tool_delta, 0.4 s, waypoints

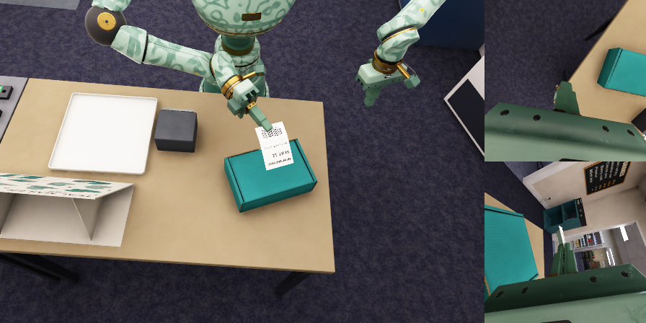R 111 742 493, 62 18 -76, 5 -98 -18, 0. L 402 745 594, 5 99 -14, -95 1 -32, 0. Base. Camera 1745, 6 88 46, 100 -6 0

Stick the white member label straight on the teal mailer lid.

R500499501500500500499 L500500501 B500500500
